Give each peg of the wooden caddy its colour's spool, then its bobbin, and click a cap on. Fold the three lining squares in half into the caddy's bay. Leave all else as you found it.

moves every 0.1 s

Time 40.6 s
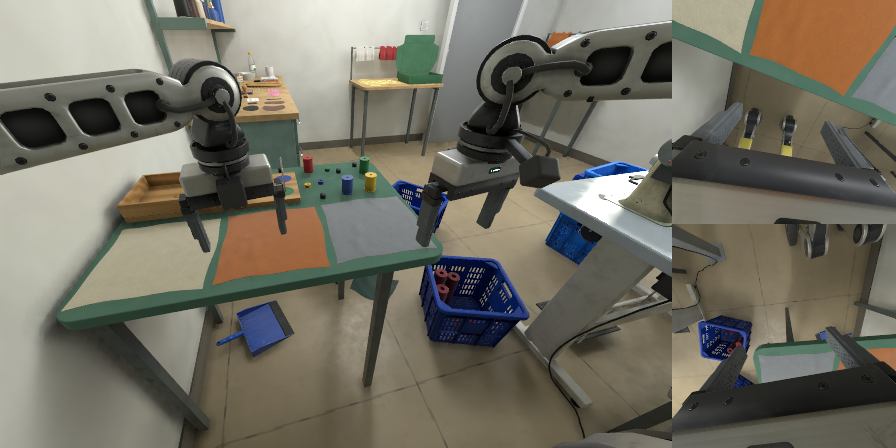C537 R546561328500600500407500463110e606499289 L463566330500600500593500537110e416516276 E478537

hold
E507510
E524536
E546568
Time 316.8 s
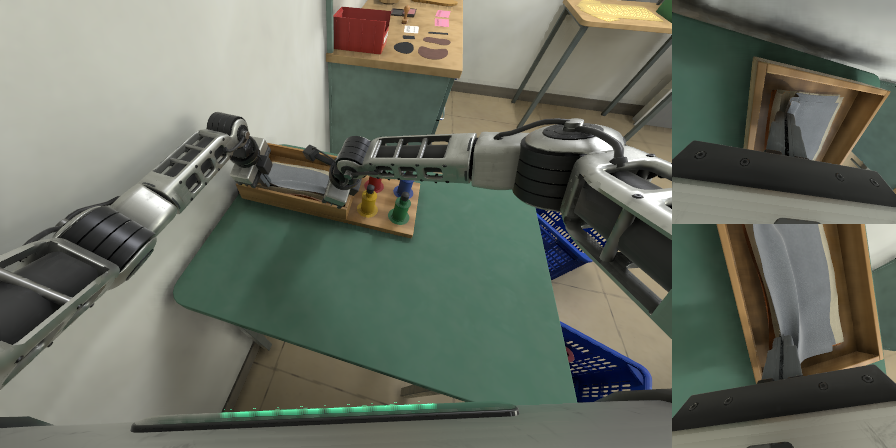C554 R495624365475589538526469591002e565548308 L451625378509595530526469591002e427568292 E498554

R500500500500500500515 L500500501500500500515
hold
hold
hold
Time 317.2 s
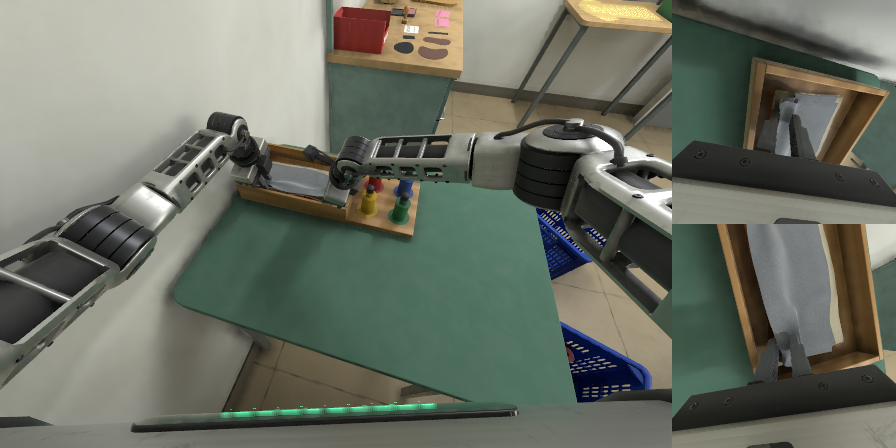C554 R495624365475589538526469591017e565548308 L451625378509595530526469591017e427568292 E498554

hold
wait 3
R500497500 L500497499
R500494499 L500494498
R500489498 L500490498
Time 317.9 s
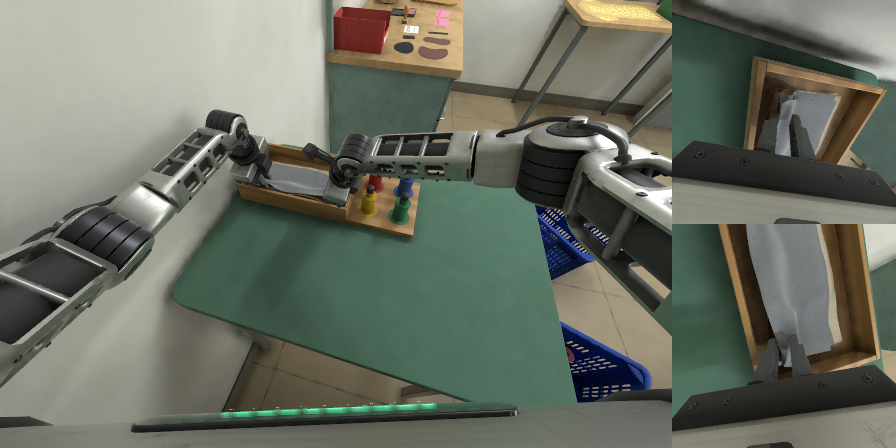C554 R495623365475589538526469591017e566548308 L451623377509595530526469591017e426568292 E498554

R500486498500500500504 L500486498500500500505
R501483499 L501483499
R504481500 L503482500501500500500
R506481502501500500500 L506482502
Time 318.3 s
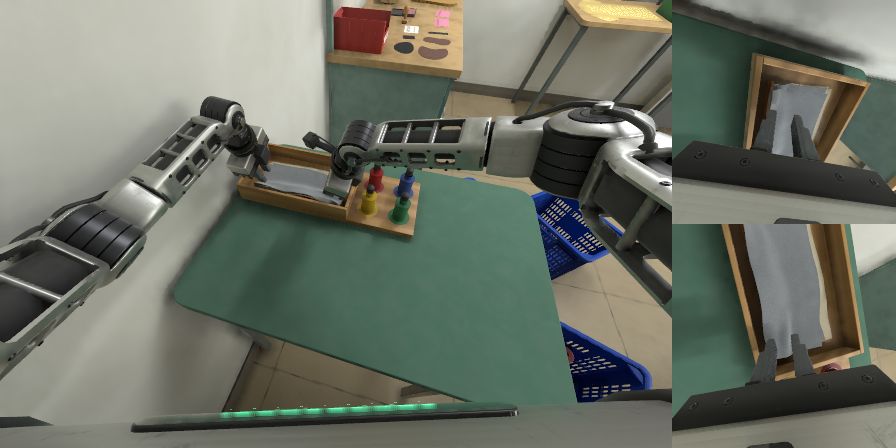C554 R496615364475589538526469591021e569544309 L452616377509595531526468591022e424567292 E498554

R507482504 L508482504501500500500
R509483505501500499500 L509483505e506495505
R510484505501500499504 L509484505501500500500e507496505
R508486504 L509486504501500499500
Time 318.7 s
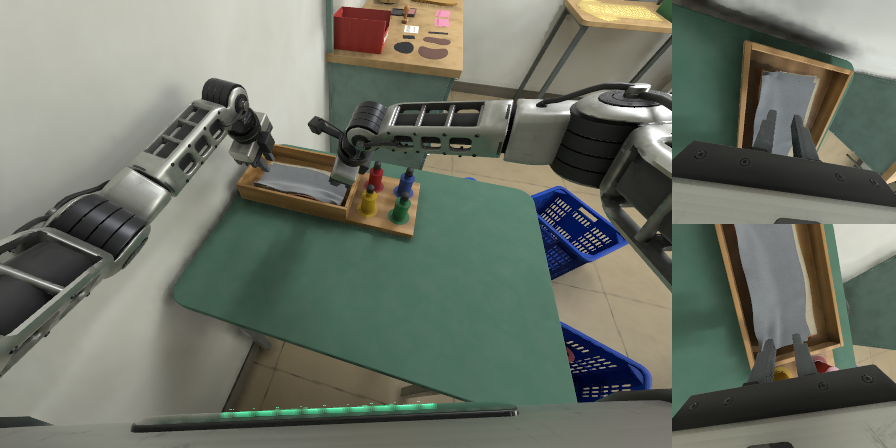C554 R500608366476589539526467591025e572540309 L456609379509594532526467591022e426565294 E498554

R507489504501500500497 L508488504
R505492503 L506492503501500500500
R504495502 L503496502
L501498501
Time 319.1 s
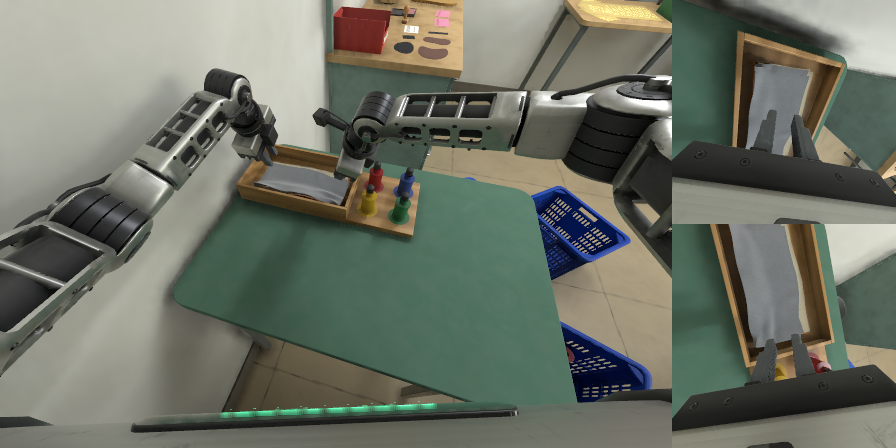C554 R502604368476588540526466590022e575538309 L458605380509594533526466590022e427563295 E498554

hold
hold
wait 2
R501498500500500500514 L501498500500500500514
R503494501501500500540 L502494501500500500540
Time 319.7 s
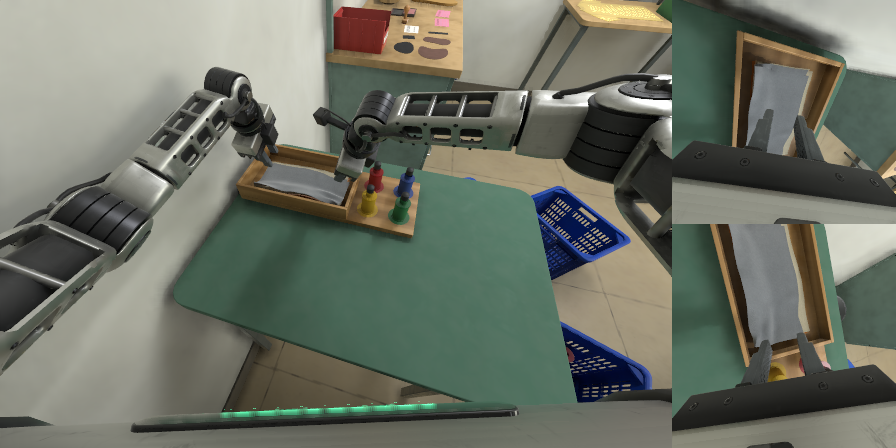C554 R503604367476588540526466590051e575538309 L458605380509594533526466590045e427563296 E498554

R506489502501500500535 L504489502501500500540
R508486502501500499537e506488500 L505486503501500500539
R508485502 L505485503
R507487502500500500511 L504487502501500499511
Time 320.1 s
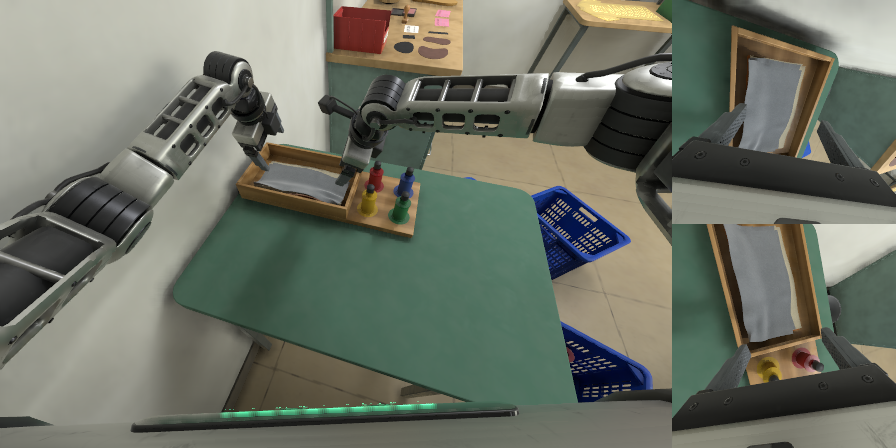C554 R506598368476588542526464590110e578533308 L460599382509594534526465590110e428561297 E498554

R505491501500500500500 L503490502
R503494501 L502494502
R502496501 L502497501
hold
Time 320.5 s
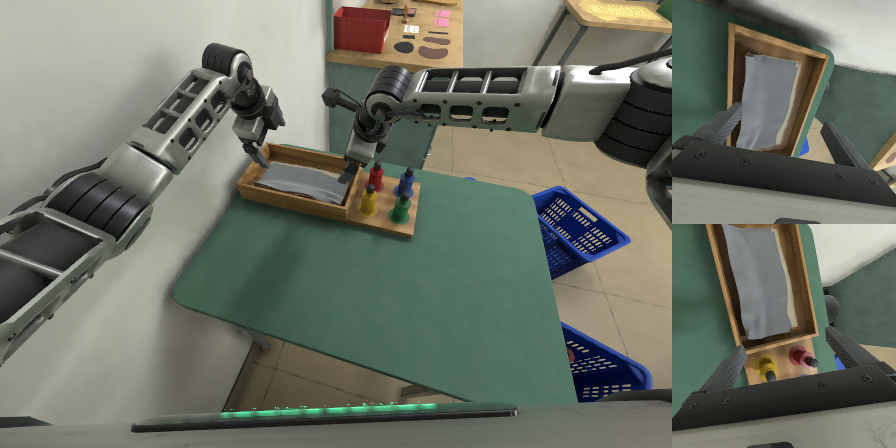C554 R507596369477588542526464590110e579532308 L461596382510593534526464590110e428560298 E498554

R500500500
hold
B499500500
B493500500
B480500500
B466500500
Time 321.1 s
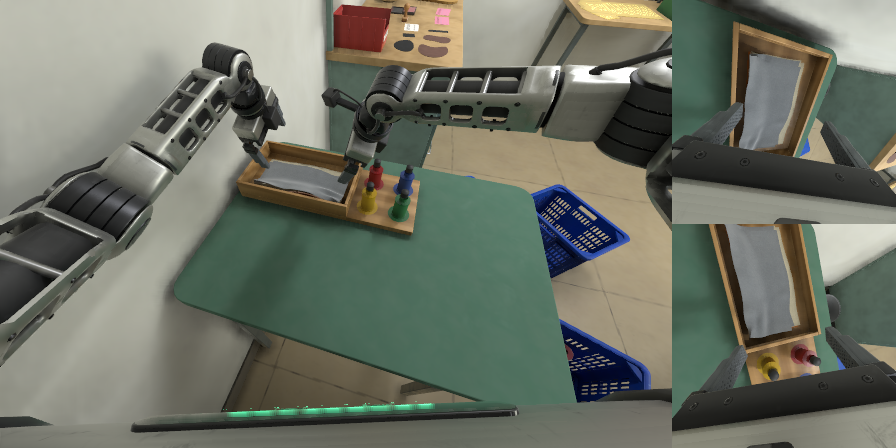C554 R507596369477588541526465590110e579532306 L461597382510593534526464590110e429560296 E498554

B454500500
B446500501
B440500501
B438500500
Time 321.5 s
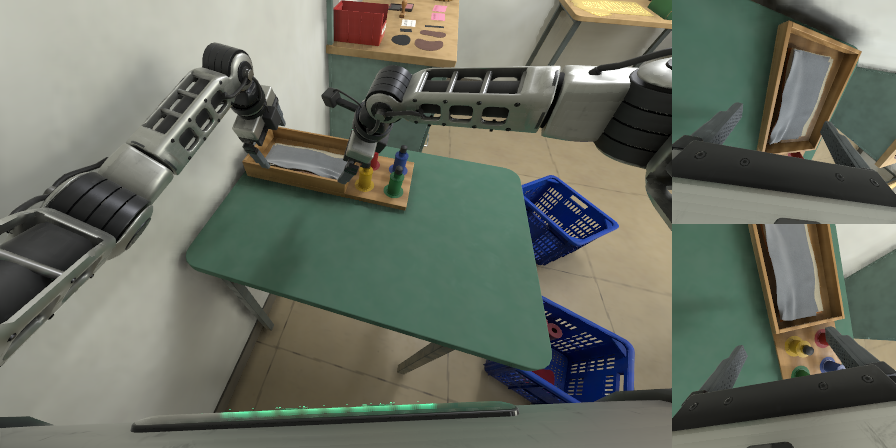C554 R507596369476588541526465590110e579532304 L461596382510593534526464590110e429560294 E498554

B440500500
B445500501
B453500501
B464500500
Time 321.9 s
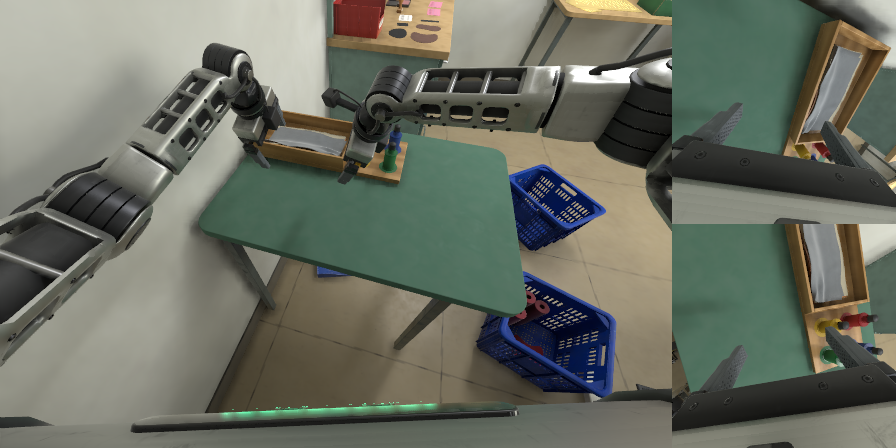C554 R507595369476588542526464590110e579532308 L461596382510593535526464590110e428560298 E498554

B478500500
B491500500
hold
hold
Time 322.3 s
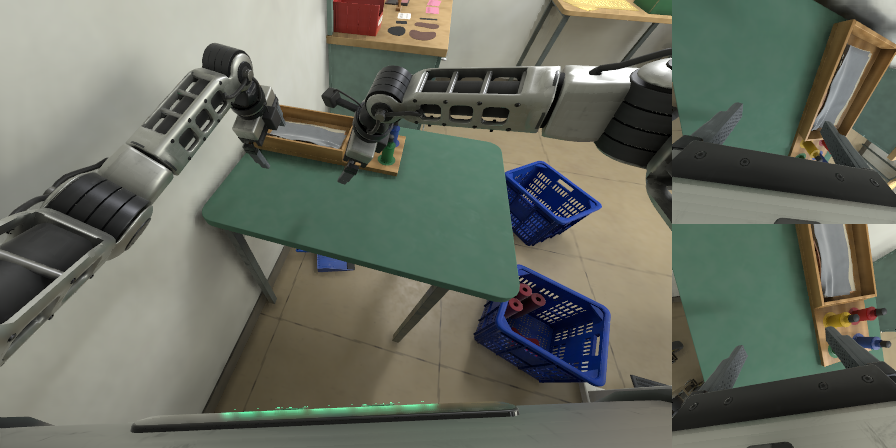C554 R507595369476588542526464590110e579532308 L461596382510593535526464590110e428560298 E498554

hold
hold
hold
hold
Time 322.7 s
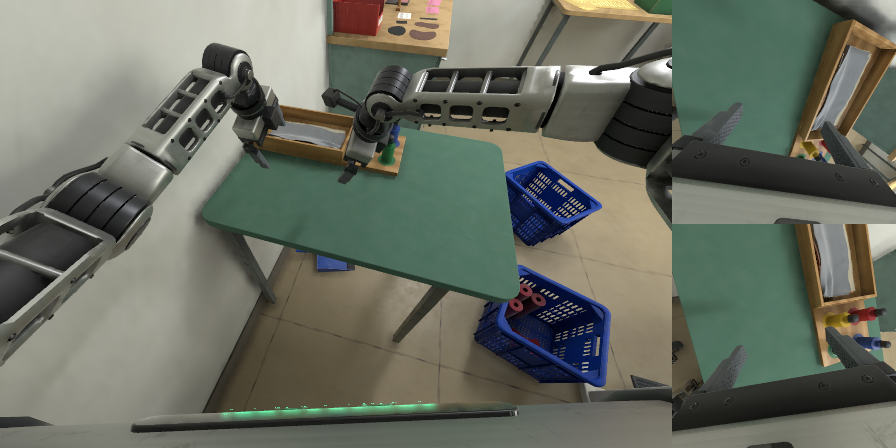C554 R507596369477588542526464590110e579532308 L461596382510593535526464590110e428560298 E498554

hold
hold
hold
hold
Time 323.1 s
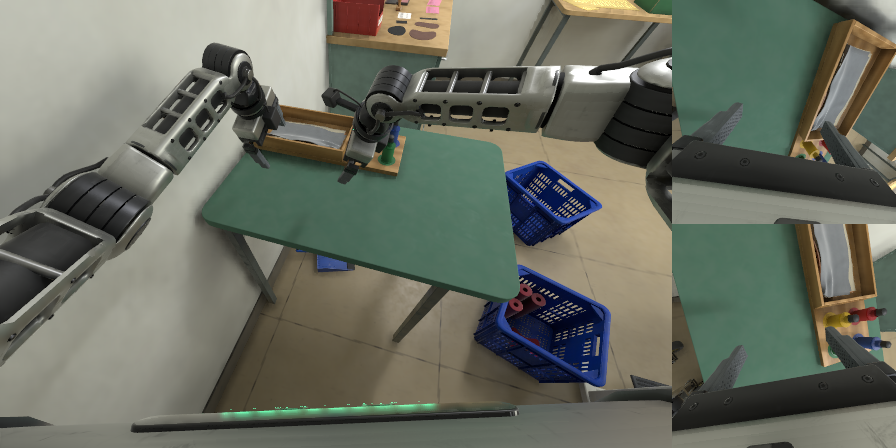C554 R507596369477588542526464590110e579532308 L461596382510593535526464590110e428560298 E498554

hold
hold
hold
hold
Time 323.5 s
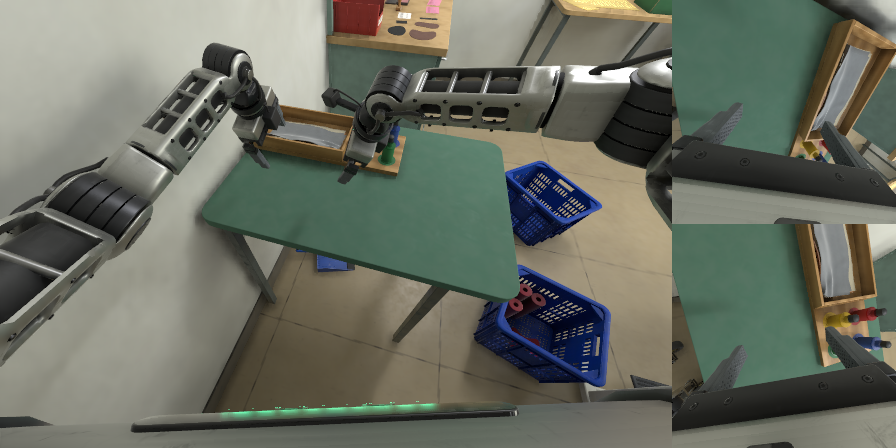C554 R507596369476588542526464590110e579532308 L461596382510593535526464590110e428560298 E498554

done
